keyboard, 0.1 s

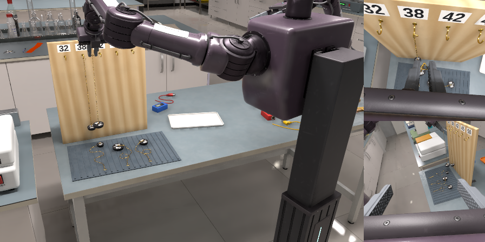R 299 233 1328, -90 34 -26, -21 17 96, 110. L -340 365 1300, -23 82 52, 91 0 41, 13. Base. Camera 1617, 1 45 89, 100 -2 0

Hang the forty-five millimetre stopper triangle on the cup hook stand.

L> d13 w11 i1 x4
